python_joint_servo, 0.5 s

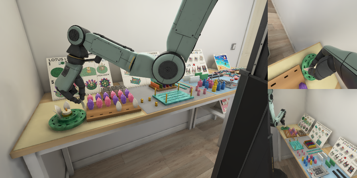R joints 2 12 102 10 -96 -65, 574 -4 121, 2 -41 -91, 48 80 -35, 0, tips 19 47 148, 22 65 150, 8 54 77, -14 51 68. Torso joints 832. Base. Camera 208 425 357, 24 -90 -36, -97 -25 -2
arm.servo_j([0.038, 0.204, 1.784, 0.166, -1.672, -1.138])
arm.gripper.move(0.000)
arm.move_thumb(0.019, 0.047, 0.148)
arm.move_index(0.022, 0.065, 0.150)
arm.move_middle(0.008, 0.054, 0.077)
arm.move_ring(-0.014, 0.051, 0.068)
torso.move(0.832)
base.move(0.000, 0.000, 0.000)

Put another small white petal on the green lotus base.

arm.servo_j([0.034, 0.348, 1.556, 0.357, -1.798, -1.871])
arm.move_thumb(0.021, 0.054, 0.146)
arm.move_index(0.024, 0.057, 0.147)
arm.move_middle(0.008, 0.053, 0.077)
